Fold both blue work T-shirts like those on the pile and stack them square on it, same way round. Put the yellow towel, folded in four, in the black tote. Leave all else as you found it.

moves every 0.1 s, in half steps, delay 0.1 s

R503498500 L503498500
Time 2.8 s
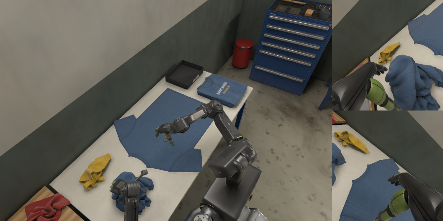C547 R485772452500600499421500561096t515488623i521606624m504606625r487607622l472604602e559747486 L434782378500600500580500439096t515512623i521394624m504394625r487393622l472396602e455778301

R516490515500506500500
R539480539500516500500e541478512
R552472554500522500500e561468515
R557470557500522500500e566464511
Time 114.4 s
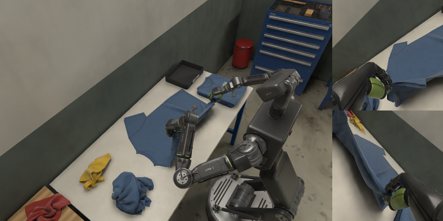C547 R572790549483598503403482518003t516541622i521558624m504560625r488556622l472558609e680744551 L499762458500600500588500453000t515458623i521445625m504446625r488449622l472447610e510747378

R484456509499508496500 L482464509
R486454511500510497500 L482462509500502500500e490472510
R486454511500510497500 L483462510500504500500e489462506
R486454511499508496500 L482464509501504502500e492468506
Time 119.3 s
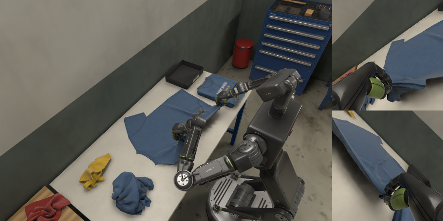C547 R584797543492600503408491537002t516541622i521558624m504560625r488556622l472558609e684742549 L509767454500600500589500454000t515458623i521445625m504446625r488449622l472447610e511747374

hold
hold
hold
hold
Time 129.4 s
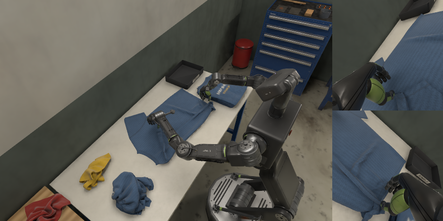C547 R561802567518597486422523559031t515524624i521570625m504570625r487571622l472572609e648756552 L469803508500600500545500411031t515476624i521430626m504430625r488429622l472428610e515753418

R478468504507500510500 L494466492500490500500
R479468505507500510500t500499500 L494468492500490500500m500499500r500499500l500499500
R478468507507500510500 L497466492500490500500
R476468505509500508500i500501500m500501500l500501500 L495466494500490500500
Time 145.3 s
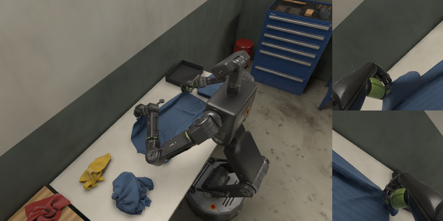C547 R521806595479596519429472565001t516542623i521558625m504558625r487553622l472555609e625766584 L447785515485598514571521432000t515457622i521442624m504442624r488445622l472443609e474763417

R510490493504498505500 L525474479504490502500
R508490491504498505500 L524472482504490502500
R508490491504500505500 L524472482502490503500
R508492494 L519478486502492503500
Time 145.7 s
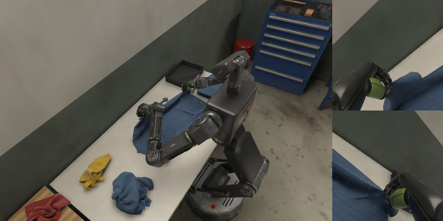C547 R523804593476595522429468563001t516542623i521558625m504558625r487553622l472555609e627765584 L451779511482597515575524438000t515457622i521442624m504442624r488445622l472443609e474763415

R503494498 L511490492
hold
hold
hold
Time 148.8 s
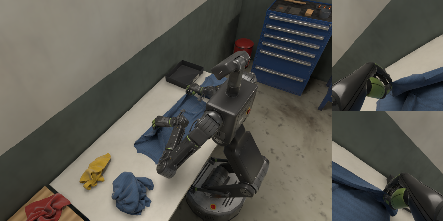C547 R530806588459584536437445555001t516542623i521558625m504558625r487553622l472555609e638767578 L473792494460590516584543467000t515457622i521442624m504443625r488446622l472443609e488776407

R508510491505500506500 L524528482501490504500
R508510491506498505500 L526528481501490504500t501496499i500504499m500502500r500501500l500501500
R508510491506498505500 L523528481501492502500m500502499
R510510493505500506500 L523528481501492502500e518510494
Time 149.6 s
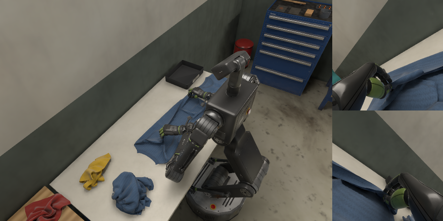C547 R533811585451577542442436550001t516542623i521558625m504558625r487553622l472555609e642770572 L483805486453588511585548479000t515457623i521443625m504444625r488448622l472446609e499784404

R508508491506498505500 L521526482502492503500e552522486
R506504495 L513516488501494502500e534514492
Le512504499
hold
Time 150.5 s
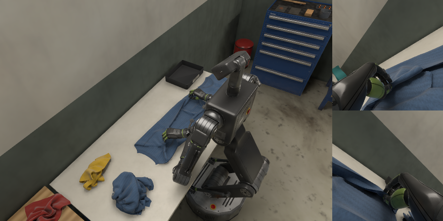C547 R534813584449574544443433547001t516542623i521558625m504558625r487553622l472555609e644771570 L486809483451587510585550484000t515457623i521443625m504444625r488448622l472446609e508788402

hold
hold
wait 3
R500496500496500498500t500504499m500498500r500501500 L502498499499502498500t501496499r500499500l500499500
R502496499494500495500t500498500i500499499m500500501r500504500l500504500 Lt500502500i500500499m500499500r500496500l500496500e511502494
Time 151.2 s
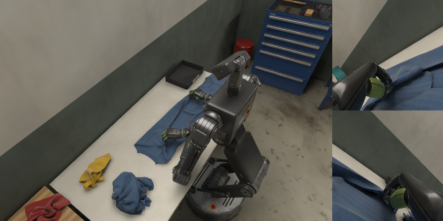C547 R534813584449574543443433547001t516542623i521558625m504558625r487553622l472555609e644771570 L486810483451587510585550484000t515457623i521443625m504444625r488448622l472446609e508788402

R500494497492500493500t499493501i500502500m500502500r500508500l500506500 L502496499498502497500t500508501i500497500m500496500r500492500l499492500
R500496497494500492500t499489501i500506500m500505500r500508499l500506500 L504496499499504496500t500512502i500494501m500493501r500491500l499491500
R500496497494500492500t499488501i500508501m500506500r500509500l500509500 L504496499500504497500t500513502i500492501m500492501r500491500l500493500
R502496496492500493500m500505500 L504498499499504496500t500508501r500493500l501494500
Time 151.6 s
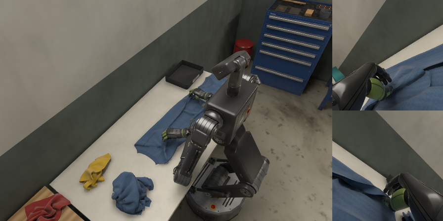C547 R535812583453579540440438551012t515534624i521561625m504561625r487560621l472561609e644770572 L487809483453588510586548481012t515466624i521439625m504439625r488440621l472438609e509788401

R507496492491500492500t500496500r500504500 L509498498498506494500i500497500r500496500l501496500
R513496488492500489500r500502500l500502500 L512496496497508492500
R518498484490500487500 L516496495497508492500
R518498484489500488500m500501500l500501500 L516496495498508491500t500501500r500499500l500499500
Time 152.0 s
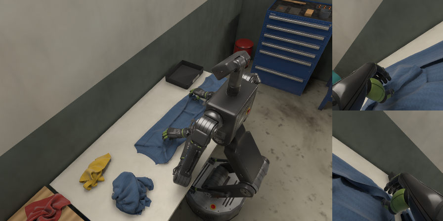C547 R537812581459584535436446554022t515528624i521565626m504565625r487566622l472567609e644767574 L489809483458590511587543476022t515471625i521435626m504435626r488434621l473433609e509787399

R517498485489500488500 L516498495497510490500
R515496487490500487500t500498500i500502499m500502500r500502500l500502500 L512496499497510490500t500502500i500498500m500498500r500498500l500498500
R506484488492498489500i500502500 L498490511496514488500
R496470491494496492500t500497500i500503500m500503500r500503500l500503500 L485482523494518485500t500503500i500497500m500497500r500498500l500497500
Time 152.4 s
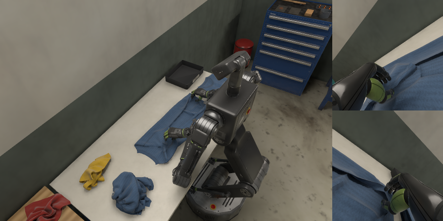C547 R541812578466590528431456558024t515527624i521566625m504566625r487567622l472569609e645764576 L493808483466593512588536469024t515472624i521434626m504434626r488433621l473432609e508786397

R490464493495494494500 L479478528491520484500r500498500
R488464494494496492500t501497500i500503500m500503500r500503500l500503500 L480478530493520483500t500503500i500498500m500497500r500497500l500497500
R488464494494496492500i500502500 L481478529493520483500
R489464496494494492500 L480478527493520483500i500499500
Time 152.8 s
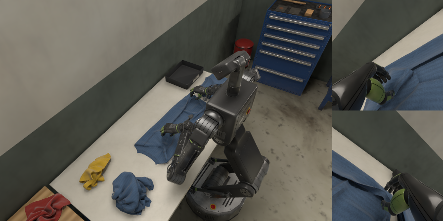C547 R539805576471593523427463558030t515524624i521569625m504569625r487570622l472572609e643761579 L489804489479597510586524454030t515475624i521431626m504431626r488430622l472429609e500783401

R492468496494490492500 L479476528493522488500i500499500
R494472495496486491500l500501500 L477474527494526492500t500501500l500499500
R495474494496484491500 L475472526494528495500e457468512
R495474494494484489500i500501500 L476472525494526495500i500499500e460468513
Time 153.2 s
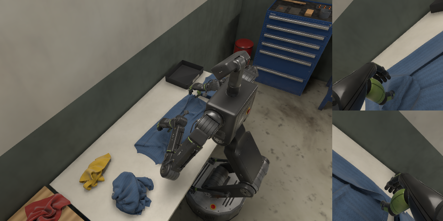C547 R537798575475595517420470552031t515523624i521570625m504570625r487571622l472573609e640757583 L484799495488599507578514438032t515476624i521430626m504430626r488429622l472427609e492779405

R494474495494486489500 L477474527495526494500e465472513
R494474495494486489500t500499500m500501500r500501500 L477474527496526495500m500499500r500499500
R495474494493484490500 L476472525495526496500
R495474494494484492500l500501500 L476472525494528495500t500501500l500499500
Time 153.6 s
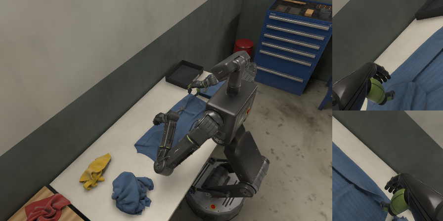C547 R536793574482598511413479544032t515523624i521571625m504571625r487571622l472573609e638753586 L480794501493600505564508424033t515477624i521429626m504429626r488429622l472427609e484773408

R495476494496484491500 L477472527495528494500
R495476494494484489500 L477472527496526495500i500499500
R495474494494484489500 L477474527495526496500
R495476494496486491500 L479474525496524495500
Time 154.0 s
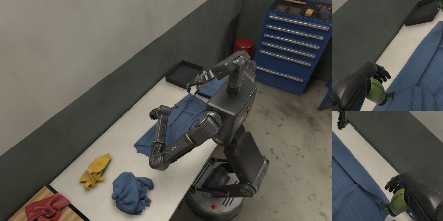C547 R535788573488599505407487534033t515523624i521571625m504571625r487572622l472574609e636749589 L474789507498600501548502412034t515477624i521429626m504429626r488428622l472426609e478768413

R496484495496492495500 L488482514498516497500
hold
hold
hold
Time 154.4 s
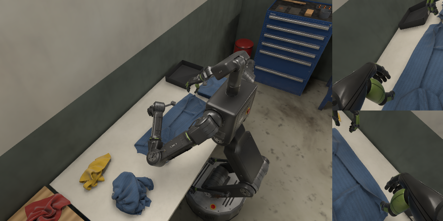C547 R535786572491600502405491529033t515523624i521571625m504571625r487572622l472574609e634748590 L472786510500600499539500408034t515478624i521428626m504429626r488428622l472426609e475765416

hold
hold
R500500500
hold
hold
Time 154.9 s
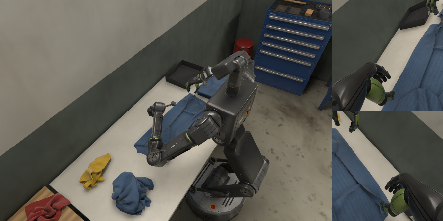C547 R535786572491600502405491530033t515523624i521571625m504571625r487572622l472574609e634748590 L472786510500600500539500408034t515478624i521428626m504429626r488428622l472426609e475765416

hold
B498496500
B494484500
B489470500
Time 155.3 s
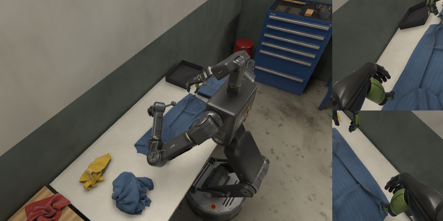C547 R535786573492600502405491530033t515523624i521571625m504571625r487572622l472574609e635748591 L473786510500600500539500408034t515478624i521428626m504429626r488428622l472426609e476765416

R512500506500500500500 B485461500
B485460500
B489469500
B494484500
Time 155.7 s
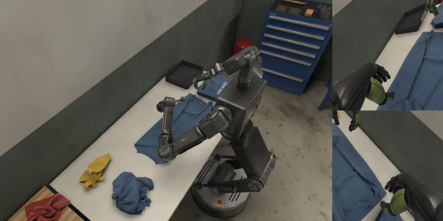C547 R552786583491600502405491530033t515523624i521571625m504571625r487572622l472574609e648747599 L489785520499600499539500408034t515478624i521428626m504429626r488428622l472426609e489765425

hold
hold
hold
hold
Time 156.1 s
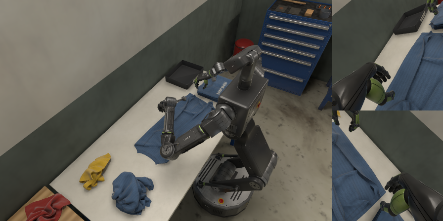C547 R551786582492600503405492529033t515523624i521571625m504571625r487572622l472574609e650749601 L488786519500600500539500408034t515478624i521428626m504429626r488428622l472426609e493765426

hold
hold
hold
hold
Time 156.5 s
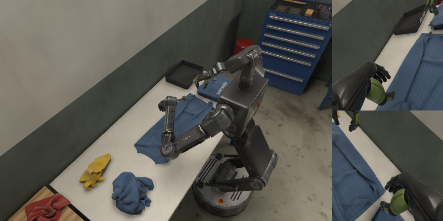C547 R552786584492600502405491530033t515523624i521571625m504571625r487572622l472574609e651748601 L490786521499600500539500408034t515478624i521428626m504429626r488428622l472426609e493765427

hold
R508500487502488499500t500499500i500501500m500501500r500501500 L515500521500510500500r500499500
R517504475500476497500l500501500 L529502546500520500500t500501500m500499500l500499500
R520508473500472497500i500501500 L536504555500522500500
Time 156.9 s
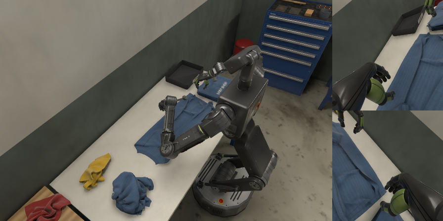C547 R553786581492600502403492524034t515522624i521571625m504572625r487572622l472574609e652747601 L491786524500600500534500406034t515478624i521428626m504429626r488428622l472426609e492765429

R518508474499472498500t500499500i500501500m500501500r500501500 L533504555500522500500i500499500
R517506473499472498500l500501500 L533504555500524500500
R516504471500472497500t500498500i500501500m500501500 L532502553502524499500t500501500r500499500l500499500
R517506470500472497500 L534504552502522499500
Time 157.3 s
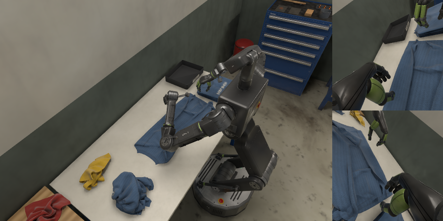C547 R557789576494600501400494503036t515521624i521572625m504573625r487573622l472575609e655743601 L498788536500600499517499402036t515478624i521427626m504428626r488427622l472425609e492767441

R517506470500472497500i500501500m500501500r500501500l500501500 L534504552501522502500m500499500
R517506470500472497500 L535504554501522502500
R516506471500472497500i500501500m500501500r500501500l500501500 L533502555502524499500t500501500i500499500l500499500
R517506473500472497500 L534504552502524499500
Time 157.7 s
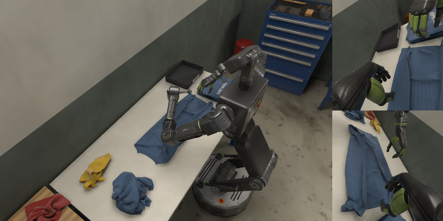C547 R561790570496600500402496482038t515520624i521573626m504574625r487574622l472576609e657741601 L505789549499600499500499400037t515479624i521427626m504427626r488427622l472425609e493768453

R517506473500472497500t500499500i500501500m500501500r500501500l500501500 L532504553502522499500m500499500r500499500
R516506471500472497500 L534504552502522499500
R516504471500472497500i500501500m500501500r500501500l500501500 L534502552500522500500
R517506470500472497500t500499500 L534502552500522500500
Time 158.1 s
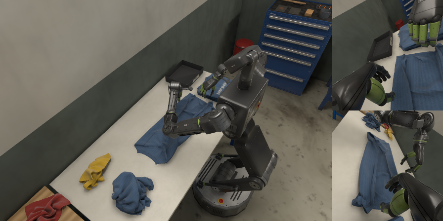C547 R564792565498600500408498462040t515519624i521574626m504575625r487575622l472577609e657741601 L512790561500600499483499401038t514480624i521426626m504426626r488426622l472424609e495767465

R516508471500474497500 L532504553503522500500
R512512479499476498500 L532512546503522500500
R506514488500480500500 L533518541500520500500
R505518494500482500500 L533522538500518500500
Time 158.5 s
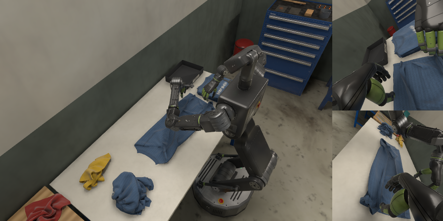C547 R567795560499600500417500445041t515519624i521575626m504575625r487575622l472577609e656742601 L519792572500600499467500406039t514480624i521426626m504426626r488426622l472424609e499765477

R507518492500482500500 L533524538502518499500
R507518492500482500500 L533524538503518500500
R505518494500482500500 L533522538501518502500
R505518494500482500500 L533522541500518500500e523476545
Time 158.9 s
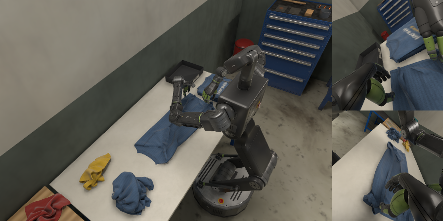C547 R568799559499600500425500434041t515519624i521575626m504575625r487575622l472577609e656744601 L526798581500600500454500411039t514480624i521426626m504426626r488426622l472424609e505764486

R507520492500482500500 L533522541502518499500e516464545
R506520491500482500500 L531522539503518500500e520462545
R504516492500482500500 L531520535503516500500e526466545
R504508495 L518510521500510500500e521478529
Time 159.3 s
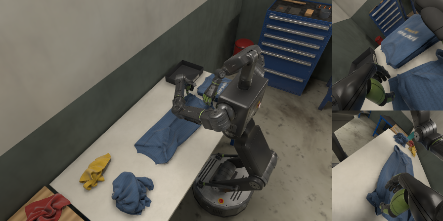C547 R569804558499600500435499424041t515519624i521575626m504575625r487575622l472577609e654747600 L533804591500600500442500418039t514480624i521426626m504426626r488426622l472424609e510758496

R500502497500496500500 L505502504e508494511
Le501500502
hold
hold
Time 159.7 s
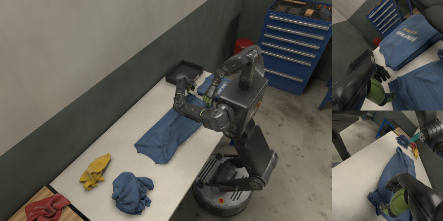C547 R570805558499600500437499422041t515519624i521575626m504575625r487575622l472577609e653748600 L535805592500600499440499420039t514480624i521426626m504426626r488426622l472424609e512755500

hold
hold
L503496498
hold
hold
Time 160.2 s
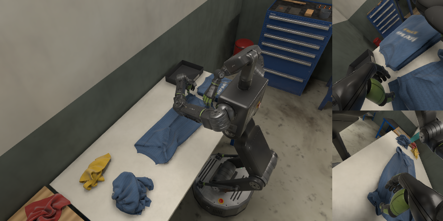C547 R570805558499600500437499422041t515519624i521575626m504575625r487575622l472577609e653748600 L535805592500600499440499420039t514480624i521426626m504426626r488426622l472424609e512755500

hold
R502508496 L499508498
R502518496502500499500 L499518498e504498502
R499520496 L499522498503500500500e502498503
R499520496 L497520500503500500500e504500502
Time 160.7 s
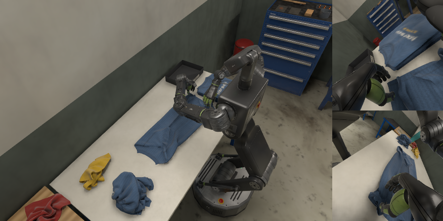C547 R570807558500600500437500422041t515519624i521575626m504575625r487575622l472577609e653749600 L535807592500600499440499420039t514480624i521426626m504426626r488426622l472424609e513755500

R501520494 L499522498e505502504
R501520494 L499520498e506500505
R500520497 L499520498e506500505
R500520497 L499520498e508500504
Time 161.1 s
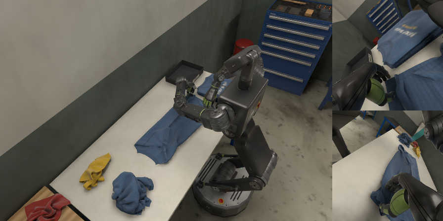C547 R570811557500600500437500422041t515519624i521575626m504575625r487575622l472577609e653751599 L534812593500600500440500420039t514480624i521426626m504426626r488426622l472424609e513755500

R500512497500502500500
L500500497
hold
hold
